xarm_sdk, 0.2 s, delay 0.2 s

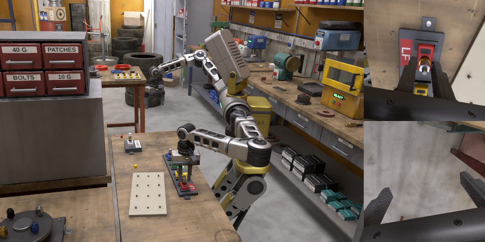R 478 -355 131, 0 0 -100, 75 66 0, 110. L 286 369 61, 0 -1 -100, 99 14 0, 24. Base. Camera 307 1503 757, 0 -93 -36, -100 -1 4
right.set_servo_cartesian([478.0, -355.3, 131.2, 179.9, 0.0, 131.5])
right.set_gripper_position(850)
left.set_servo_cartesian([285.6, 368.8, 60.6, 179.9, 0.3, 98.1])
left.set_gripper_position(187)
base.move(0.0, 0.0, 0.0)

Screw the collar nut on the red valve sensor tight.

right.set_servo_cartesian([478.2, -355.2, 131.6, 179.8, 0.0, 131.5])
left.set_servo_cartesian([285.4, 368.8, 60.5, 179.9, 0.3, 98.9])
left.set_gripper_position(2)
